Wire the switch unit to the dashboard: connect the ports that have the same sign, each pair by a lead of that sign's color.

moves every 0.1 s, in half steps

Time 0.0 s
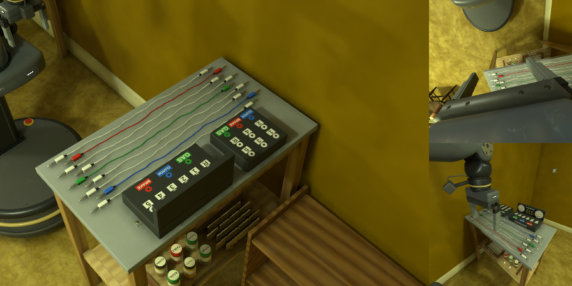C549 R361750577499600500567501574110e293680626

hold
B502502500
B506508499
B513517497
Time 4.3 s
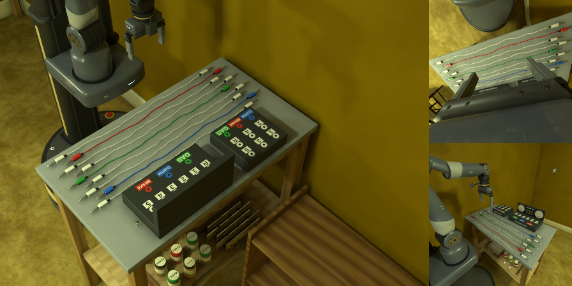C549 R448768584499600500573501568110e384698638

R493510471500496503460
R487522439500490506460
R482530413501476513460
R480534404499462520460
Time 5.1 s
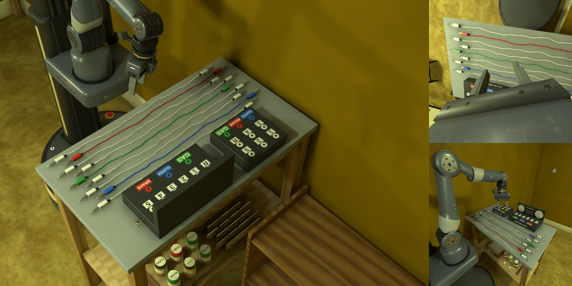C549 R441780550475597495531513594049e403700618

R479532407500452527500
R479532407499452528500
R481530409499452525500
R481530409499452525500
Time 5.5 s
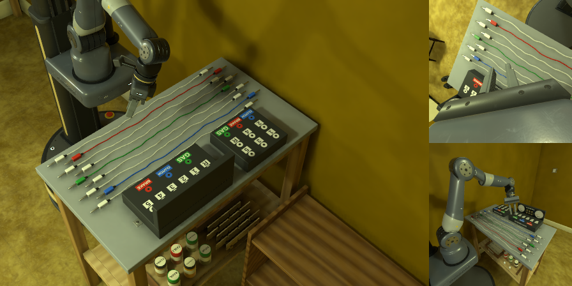C549 R437786533462591486498514599023e411706605

R479530407499452525500
R481530409498452524500
R481532409499450525500
R479534410499452525500
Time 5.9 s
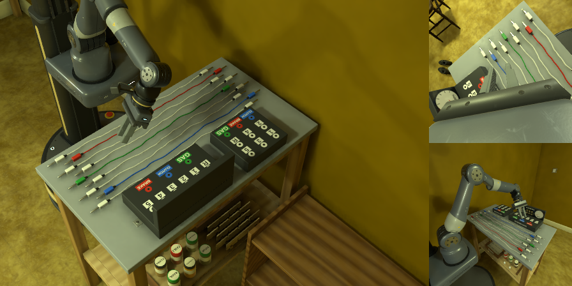C549 R433793513453583471461510591023e417712594

R479538419498456524500
R480540428498460521500
R482546440498468515500
R483550453498478510500
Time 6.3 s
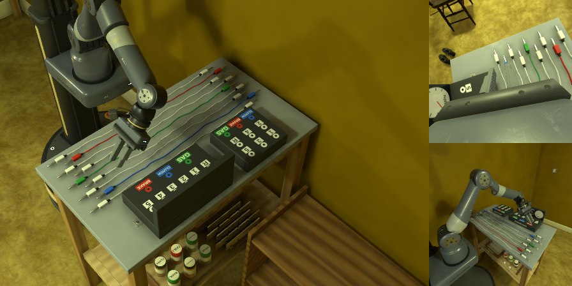C549 R429804495451575456434501575023e419718586

R486544470500488506500
R489530485
R496514496
R499502501
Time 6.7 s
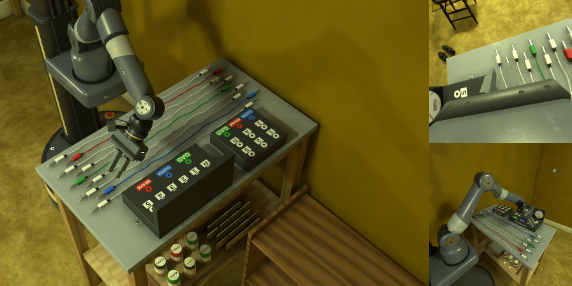C549 R427810492451574455432499573023e420722581

hold
R499498501
hold
hold
hold
R499498501
R497496503
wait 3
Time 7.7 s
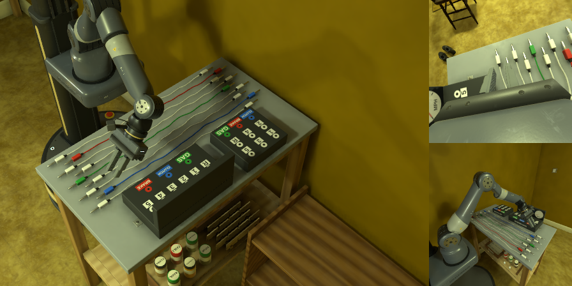C549 R427809492451574454432500573023e419721582

R493512493
R488526484500498500500
R485532481
R486530483
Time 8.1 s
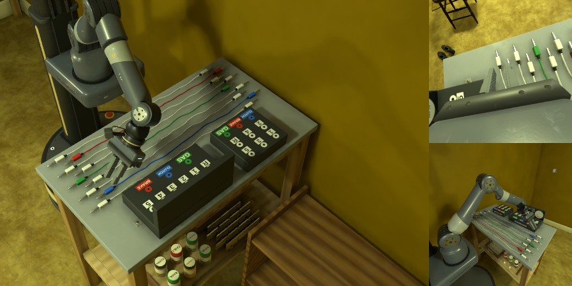C549 R424815489452574454431500572023e419724579

R486528483
R486530483500498500500
R486530483
R486530483
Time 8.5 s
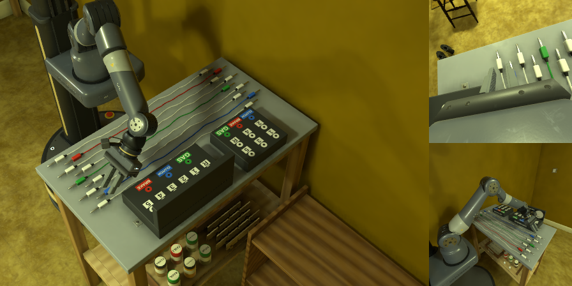C549 R422822485452575454430499572023e419728574

R485530481497498500500
R485530484
R485530487
R488528490
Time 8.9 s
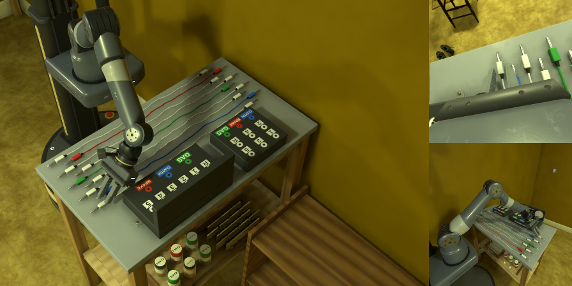C549 R419829481452574453430500571023e419732570

R490522493
R492516494
R496508496
hold
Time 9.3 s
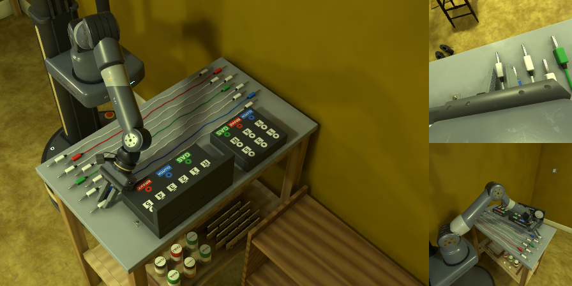C549 R418832480452574453430500571023e419735568

hold
R499498501500500500477
hold
hold
hold
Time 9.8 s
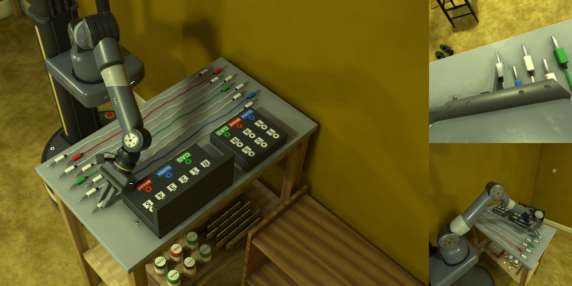C549 R418832480452574453430500571013e419735568

hold
hold
R504466507501500499500
R508430512502502496500
R514404515502510482500
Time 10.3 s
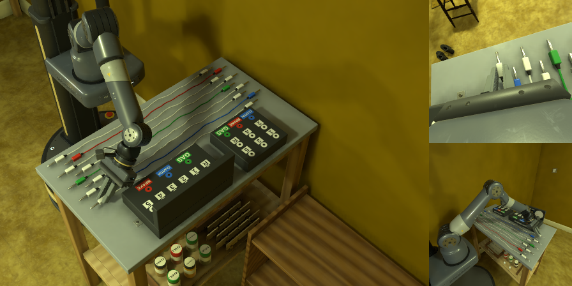C549 R419825481453575453430501571013e418731571

R518398516505518470500
R522404518507522463500
R528418518507524461500
R535434517506522462500
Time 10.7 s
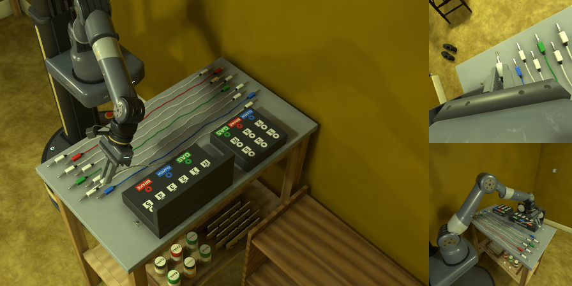C549 R424805484467587463444514582013e413721578

R542442519506520462500
R547452522506520465500
R553458522506522465500
R561468522507522463500
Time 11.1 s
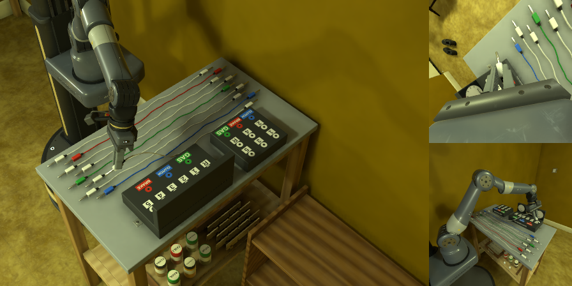C549 R432795488484594469460522589013e411718582

R570474525507522461500
R580482527506524456500
R587490529507526452500
R591496530509528451500
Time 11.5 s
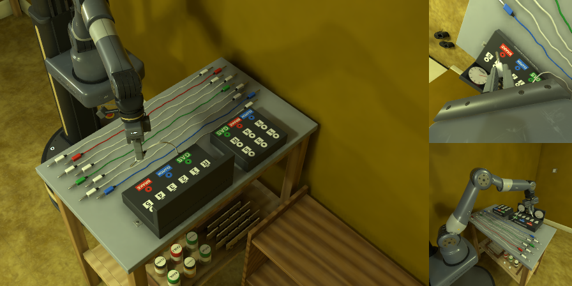C549 R451791494512596475488526596013e411716584

R594498530509528451500
R594500530507528452500
R594500530506528451500
R592500529506528451500
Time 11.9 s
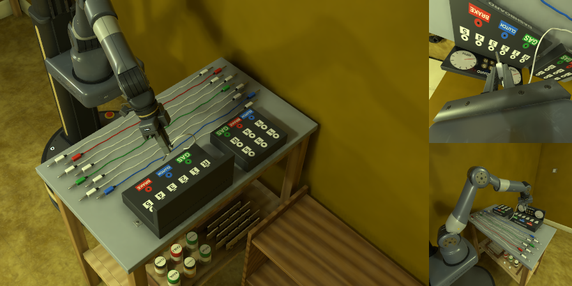C549 R472791500540588475517520597013e412714588

R594500530509528451500
R589504529507526455500
R581510526506524459500
R564524522504518472500
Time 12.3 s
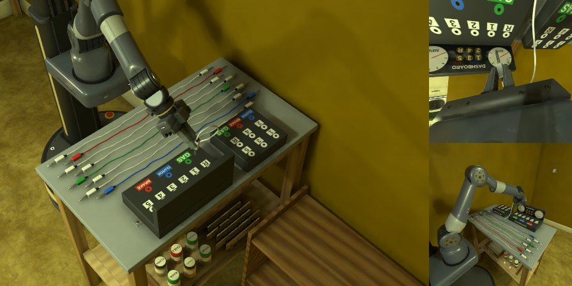C549 R491792506562572469540505591013e415714590

R548538516502510482500
R532546511
R517548506500502497500
R506538503
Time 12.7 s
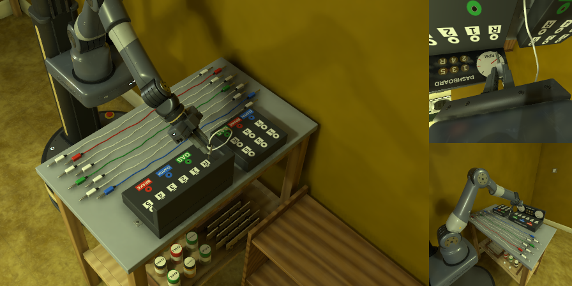C549 R499801508566567467545500589013e420717588

R500528503
R499512501
hold
R499498501
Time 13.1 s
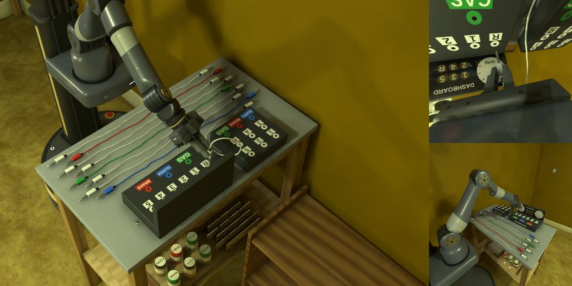C549 R500805508566567466545500589013e421718587

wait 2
R500508500
R501516499
R501524499
R499524501
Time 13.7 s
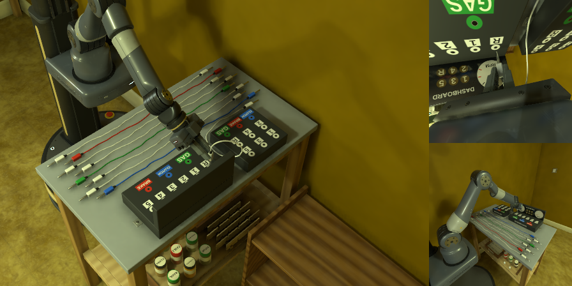C549 R500808508566567467545500589013e422720585

R499522501
R499518501
hold
hold
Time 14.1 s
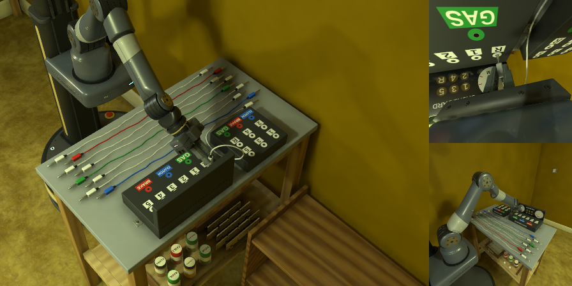C549 R500813508566567466545500589013e423722584

hold
hold
R497508500
R497518500
R497524500
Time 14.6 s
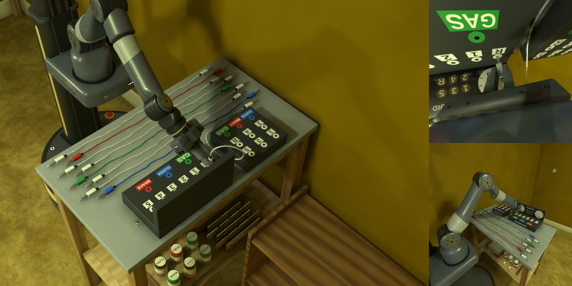C549 R500814508566567467545500589013e424722583

R499524501500500500500
R499526501
R499532501
R499534501
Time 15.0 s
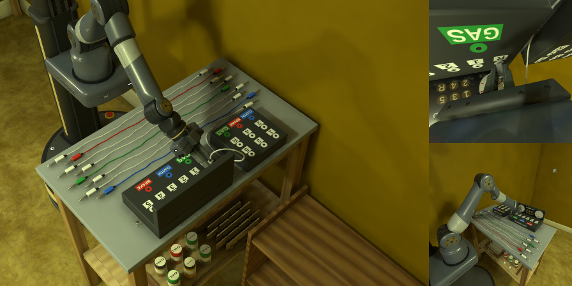C549 R500818508567566466545500589013e425724582

R499532501
R499534501
R499532501
R499518501
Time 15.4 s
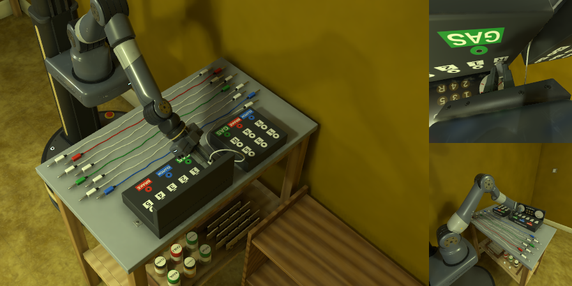C549 R500818508568565466545500589013e425724581

R499504501
R499498501
R499494501
hold
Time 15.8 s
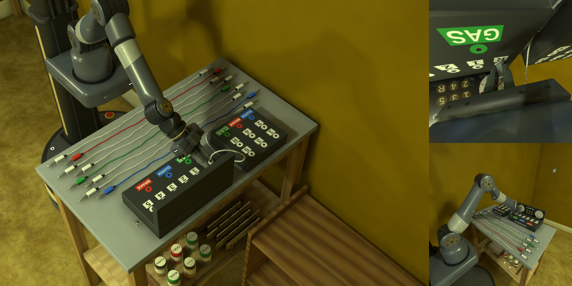C549 R500818508566567467545500589013e425724582

hold
hold
R499498501
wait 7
R499498501500500500510
hold
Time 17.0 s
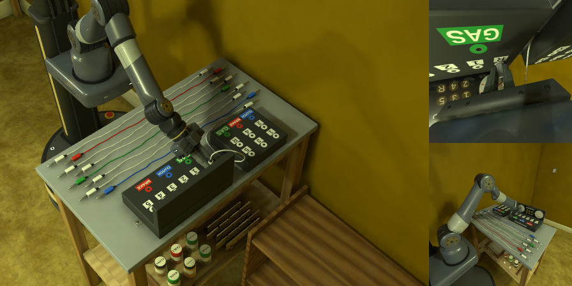C549 R500818508566567467545500589013e425724582

hold
hold
R493494504
R476476512
